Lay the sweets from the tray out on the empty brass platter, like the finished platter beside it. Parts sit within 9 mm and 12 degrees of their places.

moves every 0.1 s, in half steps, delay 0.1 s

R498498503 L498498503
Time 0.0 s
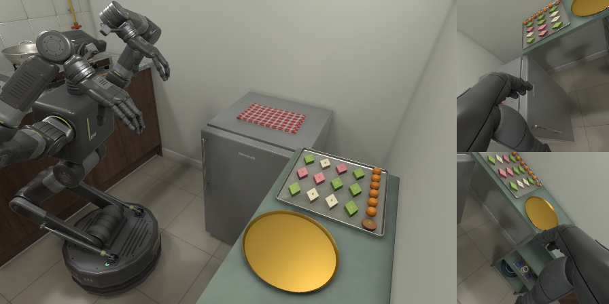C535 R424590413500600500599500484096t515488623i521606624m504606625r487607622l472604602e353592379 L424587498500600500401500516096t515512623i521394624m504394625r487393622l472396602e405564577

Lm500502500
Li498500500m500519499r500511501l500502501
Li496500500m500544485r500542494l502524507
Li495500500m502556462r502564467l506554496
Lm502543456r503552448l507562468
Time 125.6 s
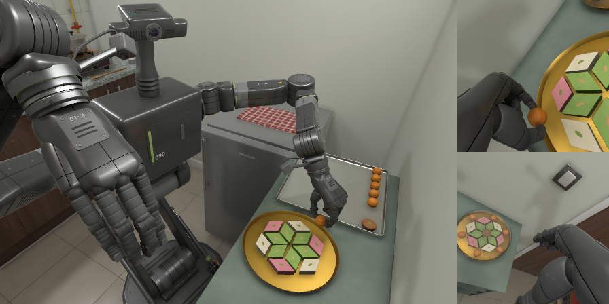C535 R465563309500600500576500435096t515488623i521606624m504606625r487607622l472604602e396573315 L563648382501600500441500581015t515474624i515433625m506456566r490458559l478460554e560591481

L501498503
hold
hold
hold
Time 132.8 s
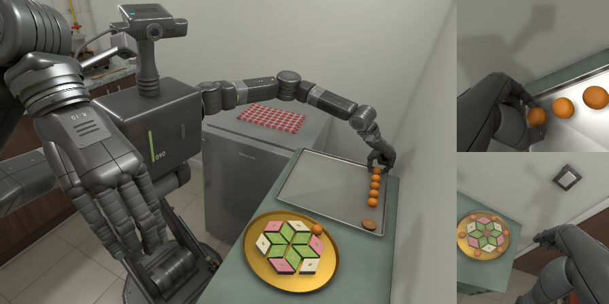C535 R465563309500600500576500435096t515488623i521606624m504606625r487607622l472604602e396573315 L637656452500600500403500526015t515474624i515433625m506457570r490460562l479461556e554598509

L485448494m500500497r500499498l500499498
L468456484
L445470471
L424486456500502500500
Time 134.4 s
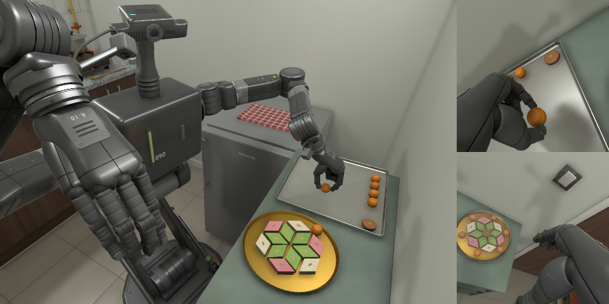C535 R465563309500600500576500435096t515488623i521606624m504606625r487607622l472604602e396574315 L574646415501600500404501528015t515474624i515433625m506457567r490459560l478460554e556592502

L400500442499502502500
L401500443499502502500e512488408
L400498442
L408502447500502500500
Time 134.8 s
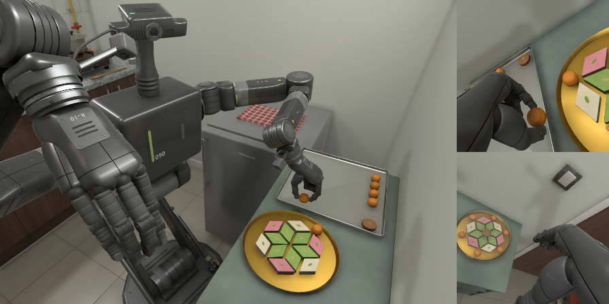C535 R465563309500600500576500435096t515488623i521606624m504606625r487607622l472604602e396573315 L554647403500600500404500529015t515474624i515433625m506457567r490459560l478460554e559590486

L422512455
L449514473
L475508490
L496500500
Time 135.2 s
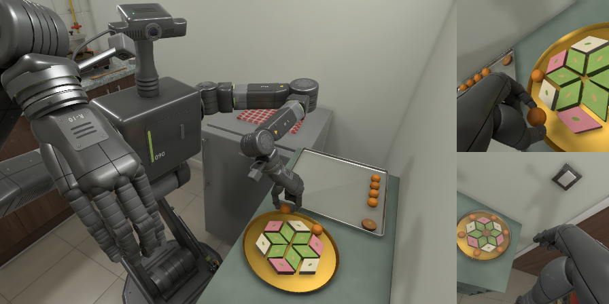C535 R465564308500600500576500435096t515488623i521606624m504606625r487607622l472604602e396573315 L540649394501600500405501530015t515474624i515433625m506457567r490459560l478460554e559591468

hold
hold
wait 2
L500498504
L501498505
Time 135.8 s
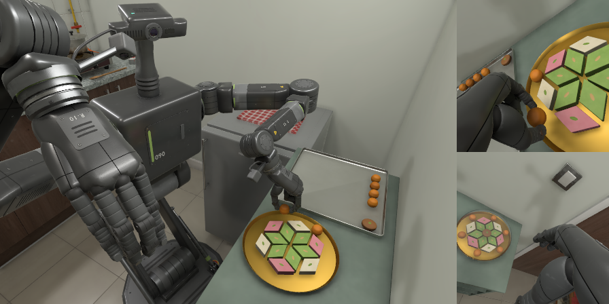C535 R465563309500600500576500435096t515488623i521606624m504606625r487607622l472604602e396573315 L540649394500600500405500530015t515474624i515433625m506457567r490459560l478460554e559591467

hold
hold
hold
L501518503500502500500
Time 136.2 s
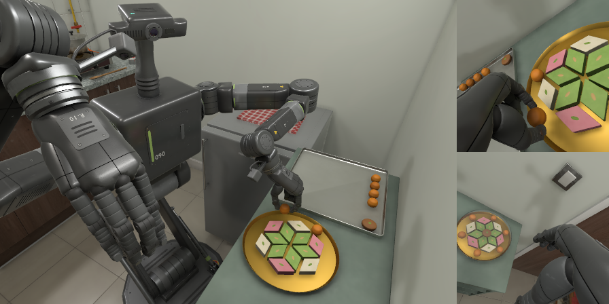C535 R465563309500600500576500435096t515488623i521606624m504606625r487607622l472604602e396573315 L540649395500600500405500530015t515474624i515433625m506457567r490459560l478460554e559591468

L501536503e501514498
L501540503e503514499
L499528502t500495499i500504499r500499499
L499516502t500498500i500501500r500500499
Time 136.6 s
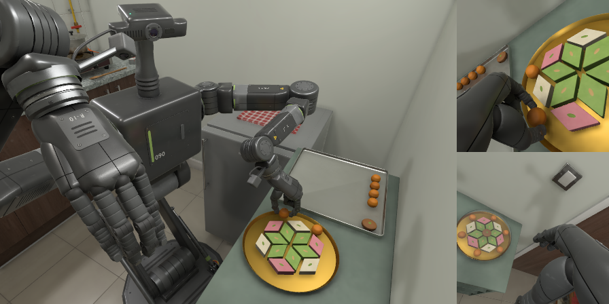C535 R465563309500600500576500435096t515488623i521606624m504606625r487607622l472604602e396573315 L540655395500600500405500531015t515474624i515433625m506457567r490459560l478460554e560593467

Lt500501500i500499500r500501500
Lt500501500i500499500r500500501
Lt500502500i500498500
L501500503t500503500i500498500
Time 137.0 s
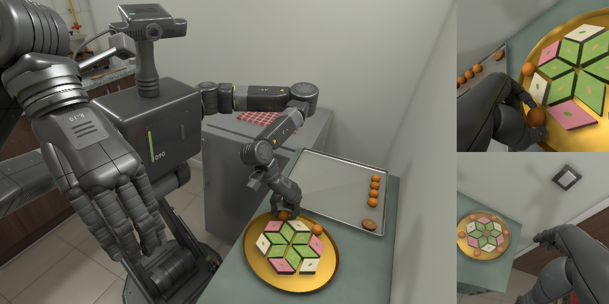C535 R465563309500600500576500435096t515488623i521606624m504606625r487607622l472604602e396573315 L540657395500600500405500531017t515476625i515431625m506457567r490459560l478460554e560594467

Lt500505500i500496500m500500501r500500501l500500501
Lt500504500m500500504r500501503l500500502
Li500497500m500500505r500502503l500500503
Lm500500505r500501503
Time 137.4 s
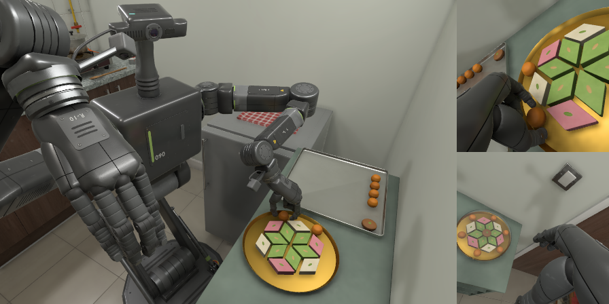C535 R465563309500600500576500435096t515488623i521606624m504606625r487607622l472604602e396573315 L540657395500600500405500531023t515480625i515428625m506457568r490459561l478460555e560594467

L499488502r500500502
L499472502m500500502r500500502l500500502
L504456505r500500502
L511450509500502500500m500500501
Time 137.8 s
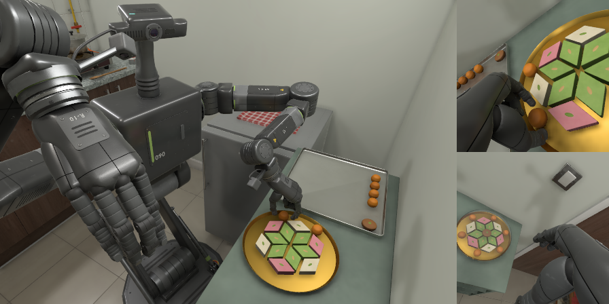C535 R465563309500600500576500435096t515488623i521606624m504606625r487607622l472604602e396573315 L540655394500600500405500531024t515481625i515426625m506457573r490460564l478460557e560593467

L530460520500504500500l501501501
L554478531500506500500
L579492543499506502500e499500590
L595498551499506502500e495504601
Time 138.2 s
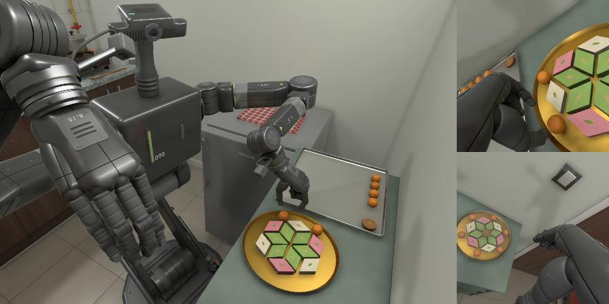C535 R465563309500600500576500435096t515488623i521606624m504606625r487607622l472604602e396573315 L546647398500600500406500533024t515481625i515426625m506457574r490460566l479461559e560590476

L604498556500506500500e489508600
L605498558500506500500e484512592
L604498556498506499500e480508586
L601502556498506499500e480510571
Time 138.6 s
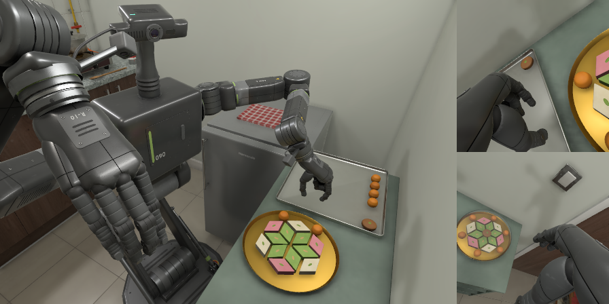C535 R465563309500600500576500435096t515488623i521606624m504606625r487607622l472604602e396573315 L567647408499600500407499537024t515481625i515426625m506457574r490460566l479461559e558591495

L602498555499506497500e480508558
L604498556500506500500
L602498555500506500500
L605498554500508500500
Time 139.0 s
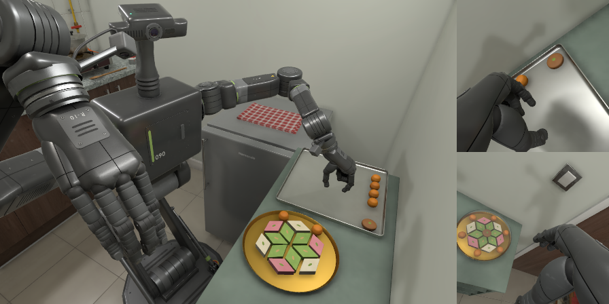C535 R465563309500600500576500435096t515488623i521606624m504606625r487607622l472604602e396573315 L588648419499600500409499541024t515481625i515426625m506457574r490460566l479461559e554593508

L603498553499508497500
L602498555499506497500
L602498555501506498500e500498500
L602498555500506500500
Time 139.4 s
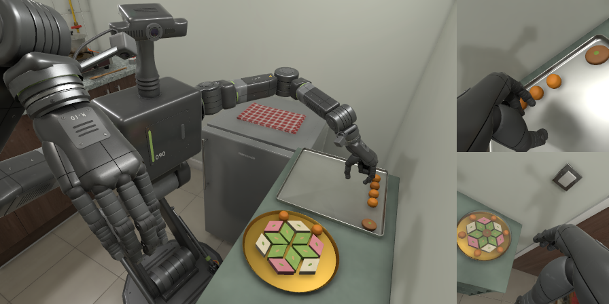C535 R465563309500600500576500435096t515488623i521606624m504606625r487607622l472604602e396573315 L609648430499600500411499545024t515481625i515426625m506457574r490460566l479461559e552595512

L595496548498506499500
L578500541
L553498528501504498500
L524498514501502498500
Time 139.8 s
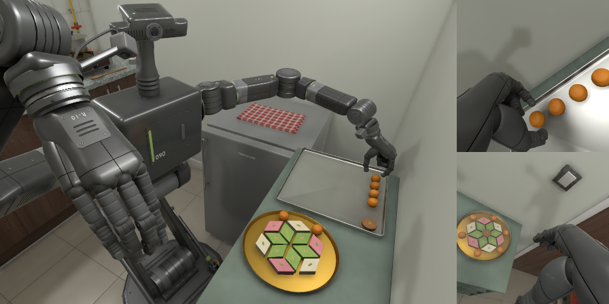C535 R465563309500600500576500435096t515488623i521606624m504606625r487607622l472604602e396573315 L629648440499600499413499549024t515481625i515426625m506457574r490460566l479461559e554595509

L503496502
hold
hold
hold
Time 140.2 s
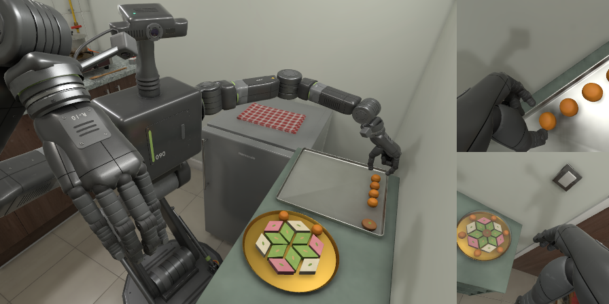C535 R465563309500600500576500435096t515488623i521606624m504606625r487607622l472604602e396573315 L632648442499600500413499550024t515481625i515426625m506457574r490460566l479461559e554596508

hold
L496496500
hold
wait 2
L497516501
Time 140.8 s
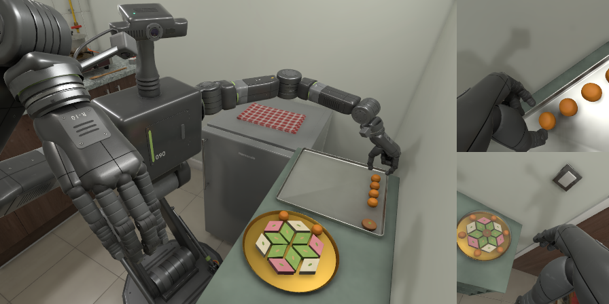C535 R465563309500600500576500435096t515488623i521606624m504606625r487607622l472604602e396573315 L632648441500600500413500549024t515481625i515426625m506457574r490460566l479461559e554596508

L497534501
L497542501
L497532501t500496500i500503500
L497520501t500494500i500505500
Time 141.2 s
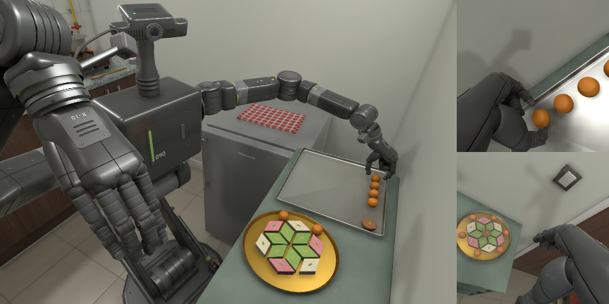C535 R465563309500600500576500435096t515488623i521606624m504606625r487607622l472604602e396573315 L632654441499600500413500550024t515481625i515426625m506457574r490460566l479461559e554597508

L497510501501500498500i500505500
Lt500495500i500505500
Lt500495500i500505500
L497498501t500498499i500502499
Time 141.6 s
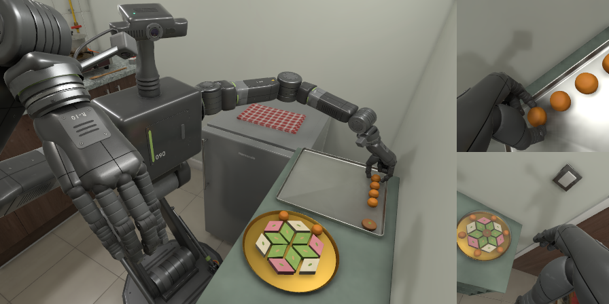C535 R465563309500600500576500435096t515488623i521606624m504606625r487607622l472604602e396573315 L632657442500600500413500550016t515475625i515431626m506457574r490460566l479461559e554598508

Lt501495498i501506498m500500498r500499498l500500499
Lm500500497r500500497l500500497
L499488502t501494499m500500497
L499472502t500494499m500500497r500500497
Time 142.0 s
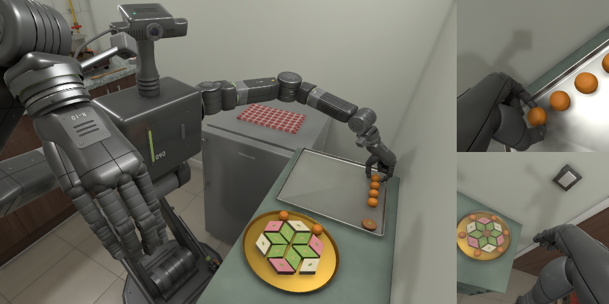C535 R465563309500600500576500435096t515488623i521606624m504606625r487607622l472604602e396573315 L631657442500600500413500550015t515474624i516432625m507457572r490460564l479461557e554598508

L495456497500504500500m500500497r500500497l500499498e498484503
L486448492500510500500m500500497e496482507
L466456483500518500500e496488511
L441470470500526500500m500499498r500499498l500499498e490492522
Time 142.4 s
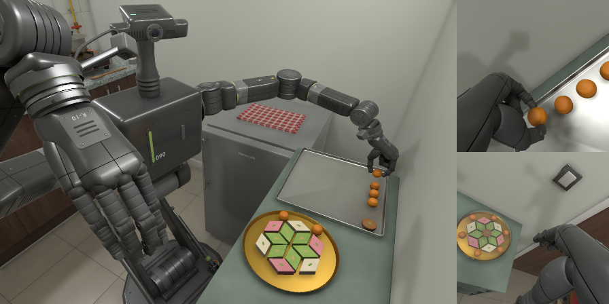C535 R465563309500600500576500435096t515488623i521606624m504606625r487607622l472604602e396574315 L630649441500600500415500553015t515474624i516432625m507457568r490460561l478460555e554596508

L419486460500530500500e488496525
L404492451500532500500e489498524
L395496446499532502500
L391498444499532502500
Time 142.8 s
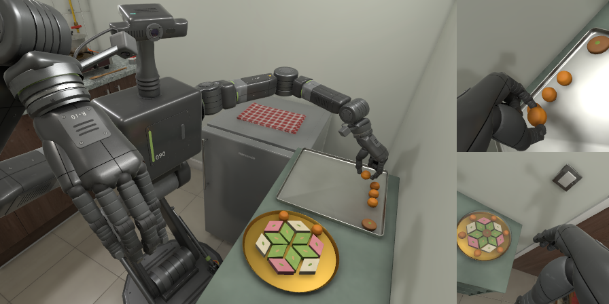C535 R465563309500600500576500435096t515488623i521606624m504606625r487607622l472604602e396573315 L613646432501600501429500570015t515474624i516432625m507456567r490459559l478459553e552595513

L394496443499532502500
L393498445500532500500
L391498444500532500500
L391498444499532502500e506492490
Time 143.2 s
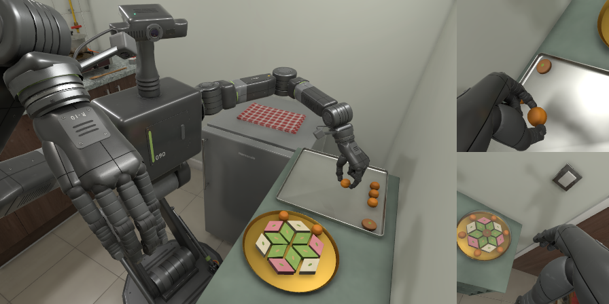C535 R465563309500600500576500435096t515488623i521606624m504606625r487607622l472604602e396573315 L592646421501600500446500584015t515474624i516432625m507456567r490459559l478459553e551596515

L393498445499532502500
L395498446499532502500
L394498443500532500500
L394498443500532500500
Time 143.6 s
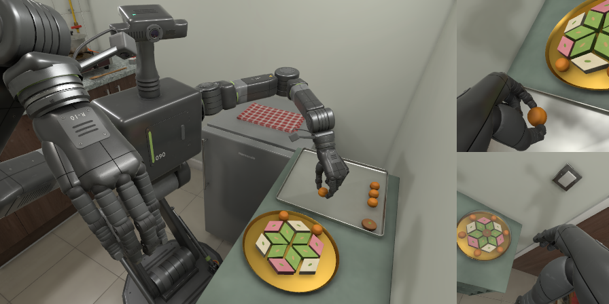C535 R465563309500600500576500435096t515488623i521606624m504606625r487607622l472604602e396574315 L570646409500600500466500594015t515474624i516432625m507456567r490459559l478459553e553595511

L393498445499532502500e517488450
L395498446499532502500
L395496446500532500500
L395498446500532500500
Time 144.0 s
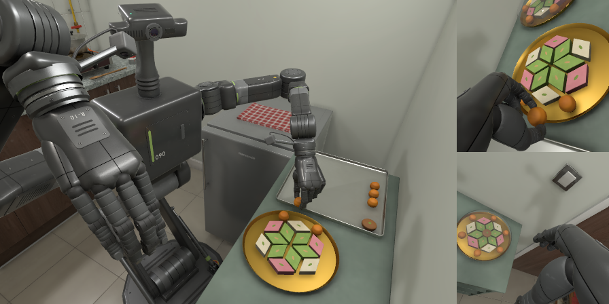C535 R465563309500600500576500435096t515488623i521606624m504606625r487607622l472604602e396573315 L549646398500600500488500599015t515474624i516432625m507456567r490459559l478459553e556593501

L395498446499532502500
L393500445499532502500e512492415
L402504450500528500500
L417510459500524500500
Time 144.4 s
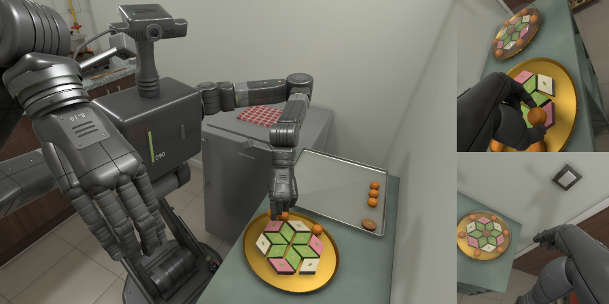C535 R465563309500600500576500435096t515488623i521606624m504606625r487607622l472604602e396573315 L527646387500600500511500599015t515474624i516432625m507456567r490459559l478459553e560592486

L446510473499516502500
L474506489
L496500500
hold
